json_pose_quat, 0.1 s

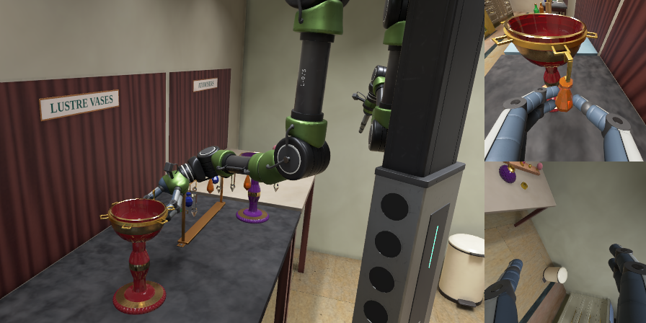R 346 -598 1173, 46 -74 -50, 0 -56 83, 126, tips 0 -75 146, 12 74 147, -12 74 147. L 402 418 960, -32 79 -52, 93 37 -1, 20, tips 0 18 145, 12 -17 146, -12 -20 147. Base. Camera -439 933 1395, 68 -68 -27, -69 -72 6
{"right": {"position": [0.346, -0.598, 1.173], "rotation": [0.456, 0.858, 0.109, 0.210], "gripper": 0.126, "thumb": [0.000, -0.075, 0.146], "index": [0.012, 0.074, 0.147], "middle": [-0.012, 0.074, 0.147]}, "left": {"position": [0.402, 0.418, 0.960], "rotation": [0.407, -0.492, -0.719, -0.273], "gripper": 0.020, "thumb": [0.000, 0.018, 0.145], "index": [0.012, -0.017, 0.146], "middle": [-0.012, -0.020, 0.147]}, "base": [0.000, 0.000, 0.000]}

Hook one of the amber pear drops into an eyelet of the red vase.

{"right": {"rotation": [0.456, 0.858, 0.109, 0.211]}, "left": {"position": [0.393, 0.432, 0.960], "rotation": [0.400, -0.496, -0.724, -0.263], "gripper": 0.005, "thumb": [0.000, 0.006, 0.141], "index": [0.012, -0.009, 0.144], "middle": [-0.012, -0.007, 0.143]}}
